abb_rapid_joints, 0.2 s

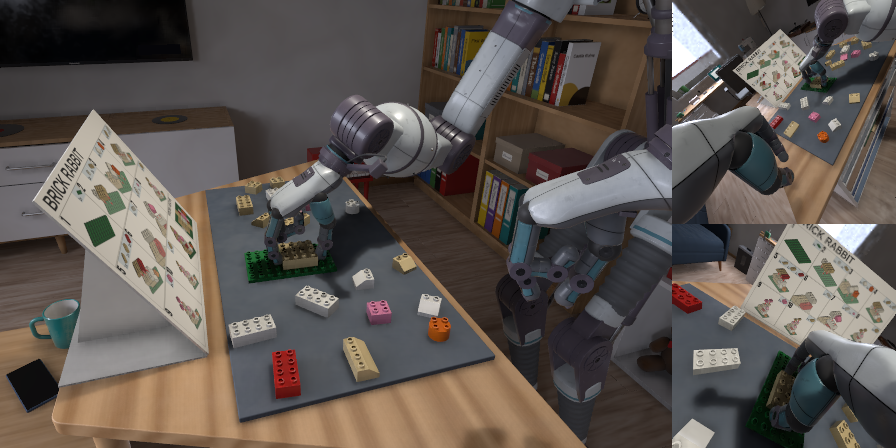R joints 42 12 -34 104 -3 -85 40, 697 -27 39, 1 -1 -100, 100 -8 1, 36, tips 21 19 153, 21 96 154, 9 55 79. L joints 51 90 -52 130 65 -37 16, 509 354 178, 0 0 -100, -85 53 0, 3, tips 21 -41 153, 24 -75 155, 8 -54 93. Torso joints 485. Camera 864 662 471, -29 -84 -47, -95 32 1
T_ROB_R: MoveAbsJ [42.0,12.1,-34.2,104.2,-2.9,-84.8,39.9], vmax, fine, tool0;
T_ROB_R: g_MoveTo 36.4;
T_ROB_R: Set_thumb [20.9,18.8,152.7];
T_ROB_R: Set_index [21.2,95.9,154.3];
T_ROB_R: Set_middle [8.5,55.3,78.9];
T_ROB_L: MoveAbsJ [51.3,90.1,-51.5,130.1,65.3,-36.8,16.2], vmax, fine, tool0;
T_ROB_L: g_MoveTo 3.4;
T_ROB_L: Set_thumb [21.4,-40.9,153.3];
T_ROB_L: Set_index [23.8,-75.3,155.0];
T_ROB_L: Set_middle [8.1,-54.0,93.1];
Set_torso [485.5];

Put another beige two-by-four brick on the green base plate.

T_ROB_R: MoveAbsJ [42.4,12.5,-34.7,104.4,-2.6,-85.2,40.3], vmax, fine, tool0;
T_ROB_R: g_MoveTo 21.9;
T_ROB_R: Set_thumb [22.5,34.3,150.7];
T_ROB_R: Set_index [23.2,80.9,152.3];
T_ROB_R: Set_middle [8.5,55.3,78.8];
T_ROB_L: MoveAbsJ [51.4,90.2,-51.5,130.1,65.4,-36.9,16.2], vmax, fine, tool0;
T_ROB_L: g_MoveTo 3.8;
T_ROB_L: Set_thumb [21.5,-40.7,153.6];
T_ROB_L: Set_index [23.5,-75.9,155.1];
T_ROB_L: Set_middle [8.0,-53.9,93.2];
